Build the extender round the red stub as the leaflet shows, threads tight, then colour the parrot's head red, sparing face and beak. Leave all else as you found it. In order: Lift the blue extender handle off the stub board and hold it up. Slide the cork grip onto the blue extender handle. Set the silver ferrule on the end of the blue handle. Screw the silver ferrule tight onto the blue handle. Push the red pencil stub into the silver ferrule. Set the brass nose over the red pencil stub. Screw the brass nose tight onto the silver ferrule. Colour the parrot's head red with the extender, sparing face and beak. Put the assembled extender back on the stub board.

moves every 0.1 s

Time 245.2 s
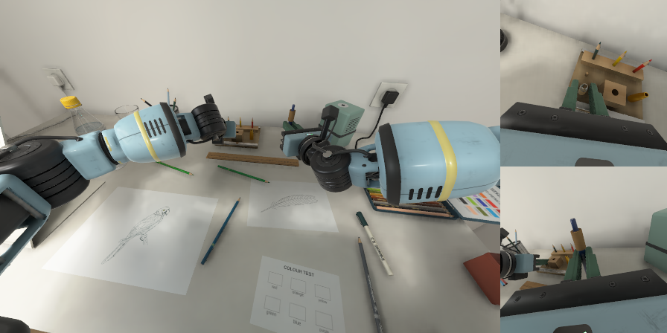C543 R528562363478509597598501522010e599522275 L476586389502565576600500497021e412550301

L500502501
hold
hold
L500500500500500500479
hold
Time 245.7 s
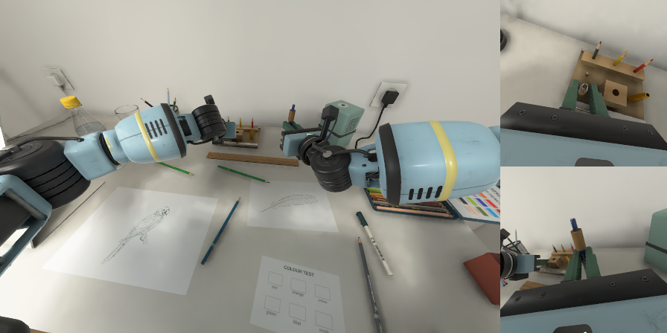C543 R528562363478509597597501522010e599522275 L476586389502564576600500497017e412551301

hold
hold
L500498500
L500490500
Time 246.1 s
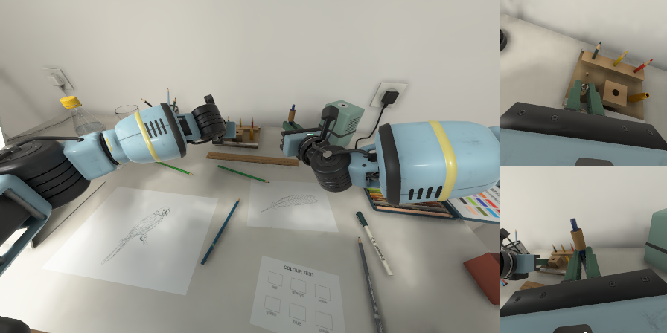C543 R528562363478509597597501522010e599522275 L476586388502565576600500497012e412550301

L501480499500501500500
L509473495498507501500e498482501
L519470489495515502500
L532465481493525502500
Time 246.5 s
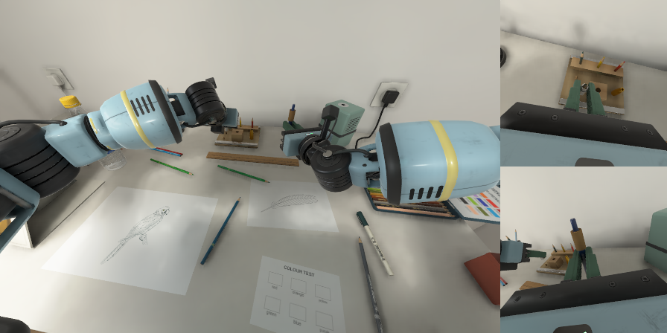C543 R528562363478509597597501522010e599522275 L482573385513568572598501482013e412544301

L542463474493533502500
L546461471494538501500
L547461470496539500500
L547460470498539498500
